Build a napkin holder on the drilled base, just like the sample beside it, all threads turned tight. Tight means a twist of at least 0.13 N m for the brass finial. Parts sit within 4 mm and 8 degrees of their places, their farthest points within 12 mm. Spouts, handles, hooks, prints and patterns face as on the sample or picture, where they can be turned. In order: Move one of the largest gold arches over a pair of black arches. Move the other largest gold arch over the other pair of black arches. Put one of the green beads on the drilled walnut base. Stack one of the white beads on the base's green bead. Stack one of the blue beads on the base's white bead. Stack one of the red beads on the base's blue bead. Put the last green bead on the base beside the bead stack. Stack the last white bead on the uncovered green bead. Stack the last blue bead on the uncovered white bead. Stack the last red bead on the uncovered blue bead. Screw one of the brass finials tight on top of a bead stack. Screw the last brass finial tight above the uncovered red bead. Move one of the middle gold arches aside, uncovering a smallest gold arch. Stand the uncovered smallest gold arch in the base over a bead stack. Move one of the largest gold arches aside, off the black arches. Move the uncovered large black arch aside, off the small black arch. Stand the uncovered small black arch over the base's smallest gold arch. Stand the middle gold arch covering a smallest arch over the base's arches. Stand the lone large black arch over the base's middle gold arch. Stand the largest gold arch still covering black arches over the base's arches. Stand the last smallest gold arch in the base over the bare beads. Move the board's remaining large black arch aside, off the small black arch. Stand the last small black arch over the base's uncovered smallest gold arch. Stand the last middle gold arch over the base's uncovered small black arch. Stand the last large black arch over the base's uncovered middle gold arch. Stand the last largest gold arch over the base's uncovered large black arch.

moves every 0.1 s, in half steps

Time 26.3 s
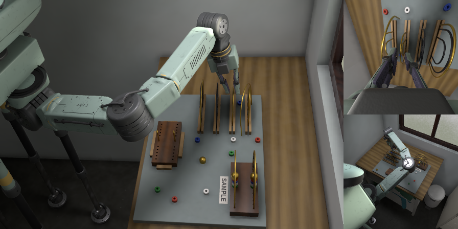C547 R524742498522598497403522511020e455695430

R494444499499512496500
R499430496499520494500
R514440488499520494500
R530458481497518493500
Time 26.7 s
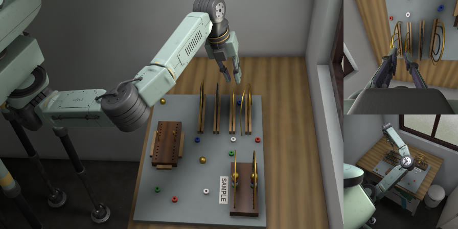C547 R525729496526596494406526523020e453688431

R538492481497516493500
R536516484499514494500
R525526488
R511522494500502498500
